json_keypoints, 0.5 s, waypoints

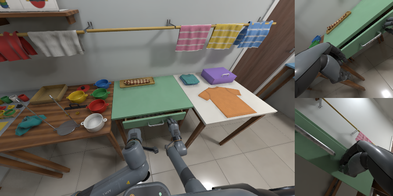R 557 -223 702, 92 7 -39, 39 2 92, 3, tips 17 37 123, 24 56 124, 6 56 125, -13 41 67. L 380 24 824, 11 0 -99, -99 -9 -11, 29, tips 17 -24 123, 26 -70 125, 6 -70 124, -13 -40 67. Base. Head -6 45. Camera 131 -8 1414, 71 -7 -70, -10 -100 0
{"right": {"points": [447.1, -231.3, 749.4, 552.5, -222.8, 691.5, 561.5, -222.3, 712.6], "thumb": [17.0, 36.9, 123.5], "index": [24.3, 56.1, 123.9], "middle": [5.6, 56.4, 124.7], "ring": [-13.1, 40.5, 66.8]}, "left": {"points": [366.7, 23.1, 943.5, 355.5, 21.5, 821.5, 404.4, 25.9, 826.9], "thumb": [16.8, -24.0, 123.3], "index": [25.6, -70.0, 124.5], "middle": [5.6, -69.8, 124.2], "ring": [-13.1, -39.9, 66.9]}, "base": [0.0, 0.0, 0.000], "head": [-0.098, 0.781]}

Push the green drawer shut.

{"right": {"points": [461.5, -228.7, 749.6, 566.3, -220.3, 690.5, 576.3, -219.6, 713.6], "thumb": [17.0, 36.6, 123.7], "index": [24.3, 58.8, 125.5], "middle": [5.6, 56.6, 124.9], "ring": [-13.4, 39.8, 67.1]}, "left": {"points": [367.7, 22.3, 944.1, 357.2, 20.7, 822.1, 405.6, 24.9, 827.7], "thumb": [16.9, -23.7, 123.3], "index": [25.5, -69.7, 124.5], "ring": [-13.4, -39.8, 67.0]}, "base": [0.0, 0.0, -0.001]}
